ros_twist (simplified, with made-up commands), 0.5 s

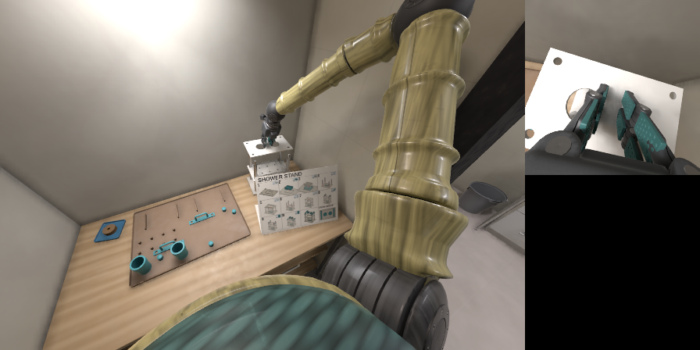R 765 -545 309, 40 -11 -91, -28 -96 -1, 25. Base. Head -36 43. Camera 117 -50 828, 59 -42 -68, -58 -81 0

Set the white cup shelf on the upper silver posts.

twist: {linear: {x: -0.003, y: -0.011, z: -0.045}, angular: {x: 0.00, y: 0.00, z: 0.00}}
gripper: {position: 0.012}
cmd_vel: {linear: {x: 0.000, y: 0.000}, angular: {z: 0.000}}
head: {pan: 0.00, tilt: 0.00}
